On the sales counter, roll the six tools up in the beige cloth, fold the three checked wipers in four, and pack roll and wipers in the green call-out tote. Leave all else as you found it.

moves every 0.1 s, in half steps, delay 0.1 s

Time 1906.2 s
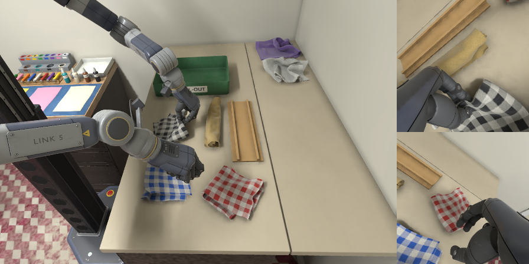C544 R481630345499599510600500502032t515523625i524570626m506570625r490541566l478540559e398553291 L477651420467594500406467505000t515464624i524451625m505451624r490457556l478458551e423592487

L504500500
L500500502500500500500
hold
hold
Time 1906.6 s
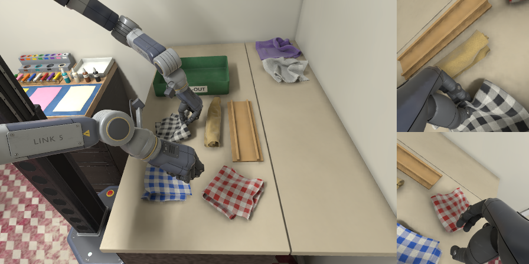C544 R481630345499599510600500502032t515523625i524570626m506570625r490541566l478540559e398553291 L479652420466594500406466505000t515464624i524451625m505451624r490457556l478458551e424591486

L498500502
L498502502500500498500
L498502502500500496500
L498504500500500494500
L500506500500500492500e500498502
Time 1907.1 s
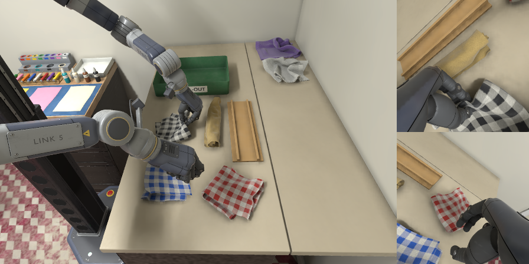C544 R481630345499599510600500502032t515523625i524570626m506570625r490541566l478540559e398553291 L479653420468595500405468505000t515464624i524451625m505451624r490457556l478458551e424592486

L500506500500500492500
L500504502500500492500
L498506502500500492500
hold
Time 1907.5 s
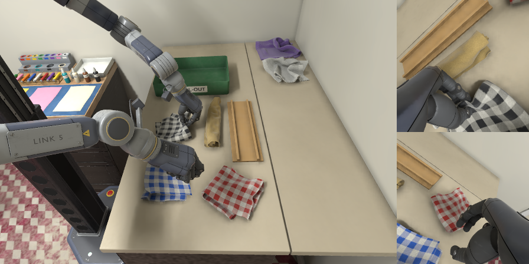C544 R481630345499599510600500502032t515523625i524570626m506570625r490541566l478540559e398553291 L479654419474596501404474504000t515464624i524451625m505451624r490457556l478458551e422592486

L498502502500500498500
L500500502500500498500
hold
hold
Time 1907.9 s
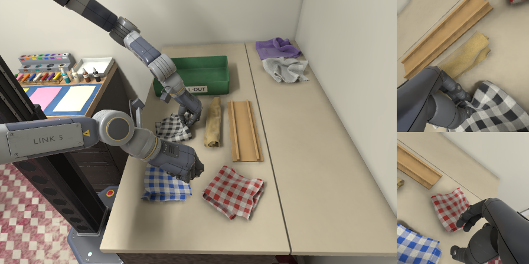C544 R481630345499599510600500502032t515523625i524570626m506570625r490541566l478540559e398553291 L480655419476597501403476504000t515464624i524451625m505451624r490457556l478458551e422592486

hold
Lt502485495i498506498m500504498r500500501
Lt501498498i500491501m501491500r500501504l500500502
Lt500512500i502481501m501478501r500502509l501503505
Lt500518500i501477501m501475501r500501506l501503507
L498498502500500498500t500519501i500479498m500480501
Lt500510500i498487498m500491500r500500502l500500504
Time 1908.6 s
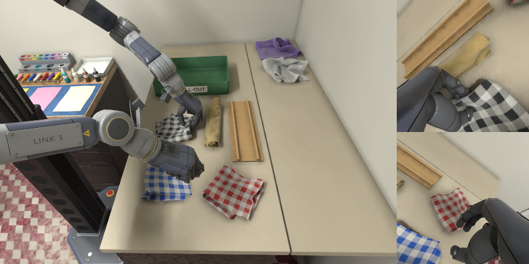C544 R481630345499599510600500502032t515523625i524570626m506570625r490541566l478540559e398553291 L480655419476597501403476504029t515476624i525433627m506430625r490459563l479461557e422592486

Lr500500502l500500502
Li499498500
L498498500500500498500r500501501
Lr500501501
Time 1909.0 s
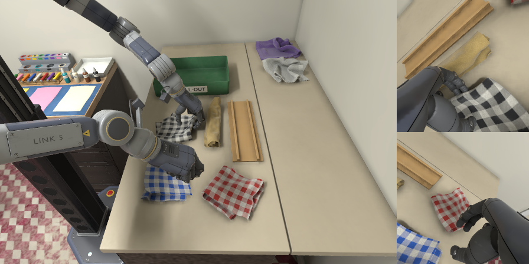C544 R481630345499599510600500502032t515523625i524570626m506570625r490541566l478540559e398553291 L480655419476597501403476504043t515482624i523425625m506424625r490459565l478461559e422592486

hold
hold
L500498504500500498500
hold
L498498502
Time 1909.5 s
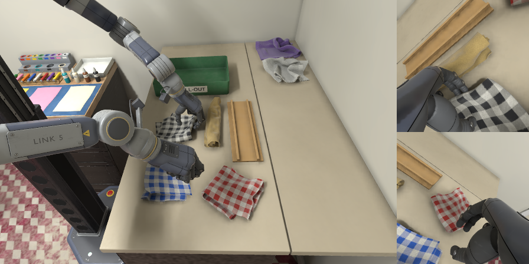C544 R481630345499599510600500502032t515523625i524570626m506570625r490541566l478540559e398553291 L480654419478597501403478504043t515482624i523424625m506424625r490460566l478461559e422592487

L498498502498500498500
hold
hold
hold
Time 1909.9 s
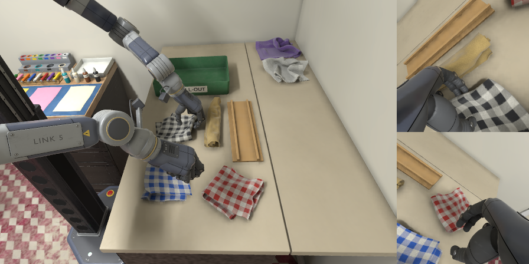C544 R481630345499599510600500502032t515523625i524570626m506570625r490541566l478540559e398553291 L480654419479598501402479504043t515482624i523424625m506424625r490460566l478461559e421593487

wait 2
L500496502500500498500
L500494502
L500490504500502496500
L502486504500502494500
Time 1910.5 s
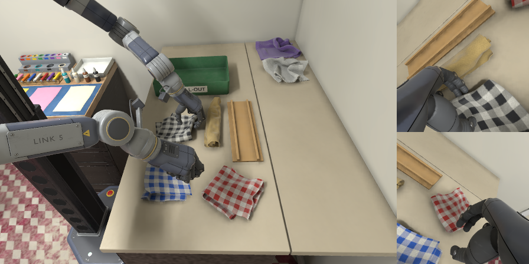C544 R481630345499599510600500502032t515523625i524570626m506570625r490541566l478540559e398553291 L481653420481598501402480505043t515482624i523424625m506424625r490460566l478461559e421593487

L504482504500500494500
L504480506500500494500
L504478506500500494500
L504478508500500494500
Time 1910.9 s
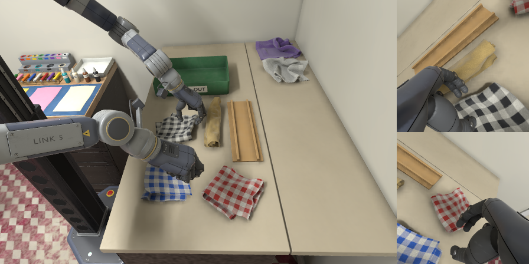C544 R481630345499599510600500502032t515523625i524570626m506570625r490541566l478540559e398553291 L482650420485599501401484505043t515482624i523424625m506424625r490460566l478461559e421593488

L502476508498500492500
L500476508498500492500
L500476508500500494500e502494510
L500476508500500494500e504492510
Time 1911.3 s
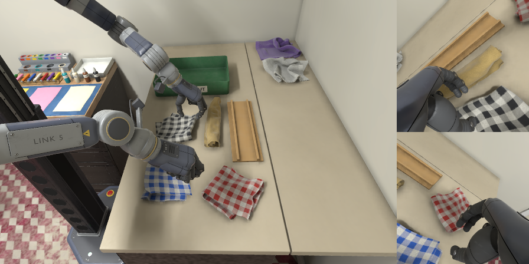C544 R481630345499599510600500502032t515523625i524570626m506570625r490541566l478540559e398553291 L483645422490599501401490505043t515482624i523424625m506424625r490460566l478461559e419593490

L500478508500500494500e500496510
L498482506500500494500e500500506
L498486504
L498490504498500498500
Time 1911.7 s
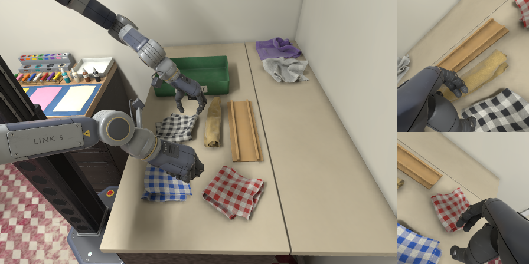C544 R481630345499599510600500502032t515523625i524570626m506570625r490541566l478540559e398553291 L483640423494600501400494505043t515482624i523424625m506424625r490460566l478461559e419592492

hold
L498498502
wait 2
Li500499501m500501500
Lt500507502i499491502m499509497
Lt500517501i496480501m499525479
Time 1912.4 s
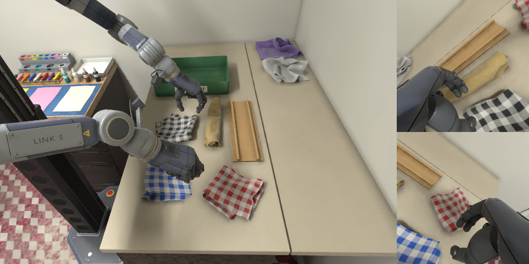C544 R481630345499599510600500502032t515523625i524570626m506570625r490541566l478540559e398553291 L483639423495600500400495505043t515482624i523424625m506425625r490460566l478461559e419592493

Lt500525500i494477499m500531459
Lt500523497i494479496m500522458
Lt500515497i498488497m501507470
Li497494498m501500488
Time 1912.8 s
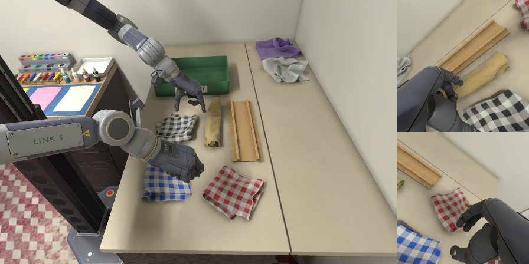C544 R481630345499599510600500502032t515523625i524570626m506570625r490541566l478540559e398553291 L483639423495600500400495505063t515506625i518400626m505456588r490460566l478461559e419592493

Lm500500495
hold
Lt500496501i500502501
Lt500485502i500510502
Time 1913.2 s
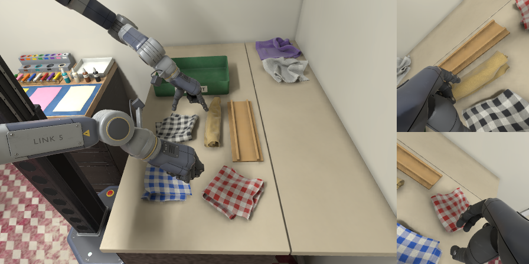C544 R481630345499599510600500502032t515523625i524570626m506570625r490541566l478540559e398553291 L483639423495600500400495505072t515512623i515394624m506457575r490460566l478461559e419592493

L496500504t500483502i500511502
L492500508500502498500t500486501i500512501
L490500510t500490500i500511500
L488502512500504500500t500490500i500511500
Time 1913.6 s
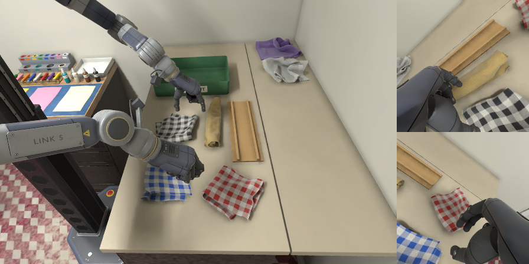C544 R481630345499599510600500502032t515523625i524570626m506570625r490541566l478540559e398553291 L483640424495600500400495506050t515496625i515406626m506457575r490460566l478461559e418592494

L488504512500504500500t500488500i500511500
L487502514500504498500t500489500i500511500
L485502513500506498500t500491500i500511500
L485502515t500492500i500512500
